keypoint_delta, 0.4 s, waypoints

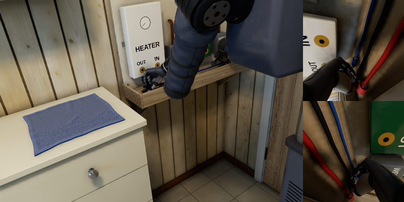R 395 466 1367, 59 72 36, -49 -3 87, 12, tips 15 28 124, 15 66 126, 6 44 74, -10 40 66, -22 39 59. L -70 466 1077, -60 72 -35, 54 3 -84, 11, tips 14 -29 125, 15 -66 125, 6 -44 74, -10 -40 66, -21 -39 60. Base. Camera 482, -4 44 90, 99 10 0

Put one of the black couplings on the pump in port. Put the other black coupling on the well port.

R500503500494499510505500489t500501500i500496499m500500500r500500500l500500500 L500503499494499510506500492t501494500i501507499m500500500r500500499l500500500 B500500500
